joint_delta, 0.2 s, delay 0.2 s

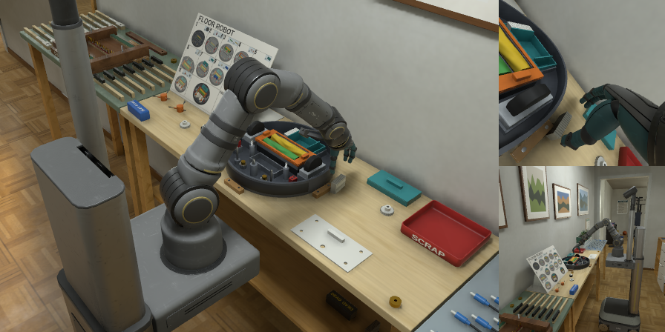R joints 16 26 14 107 16 12 -29, 555 3 85, 0 0 -100, 99 17 0, 64, tips 12 1 104, 18 78 105, 4 78 105. Torso joints 557. Base. Camera -392 -712 922, 53 61 -59, 76 -65 1

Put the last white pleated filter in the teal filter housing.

R506522507500501479492501t500500500i500500500m500500500
